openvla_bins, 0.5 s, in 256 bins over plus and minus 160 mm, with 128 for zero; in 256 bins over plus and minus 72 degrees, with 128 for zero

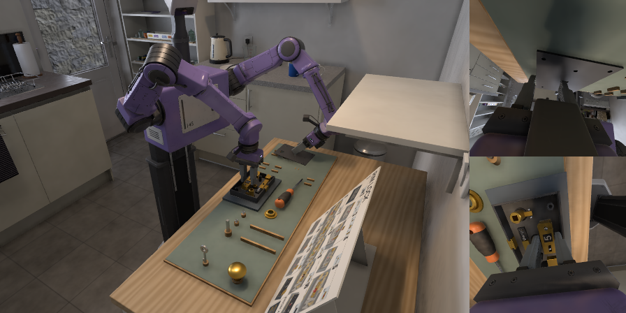R 50 82 1105, 3 87 49, -86 -23 45, 29. L 279 -36 1333, -54 45 71, -57 42 -71, 48. Base. Camera 679, -3 -87 -50

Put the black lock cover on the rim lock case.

120 117 97 128 122 125 79 109 118 101 127 115 119 101 128 128 128
